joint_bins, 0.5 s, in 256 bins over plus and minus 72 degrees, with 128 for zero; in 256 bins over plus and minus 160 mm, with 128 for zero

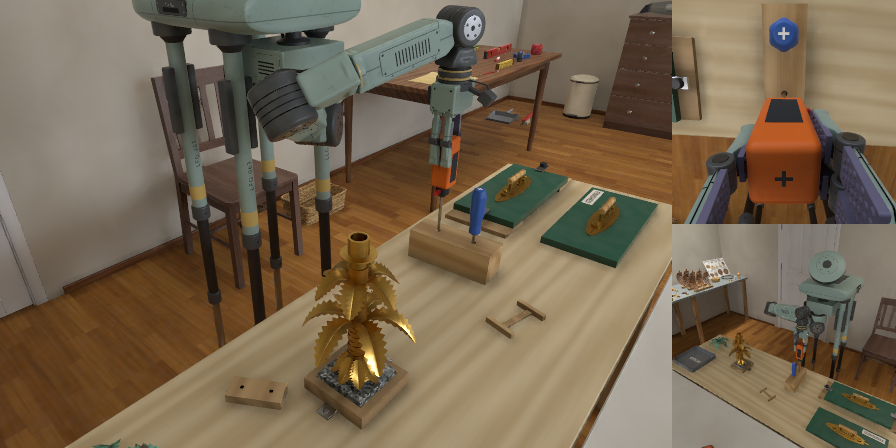R joints 61 108 -59 123 -57 104 69, 556 40 1014, 0 1 -100, 5 -100 -1, 41. Torso joints 606. Base. Camera 1016 -814 1367, -59 65 -48, 75 67 -1

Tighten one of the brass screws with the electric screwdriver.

113 142 129 116 136 128 135 68 128 128 128 128
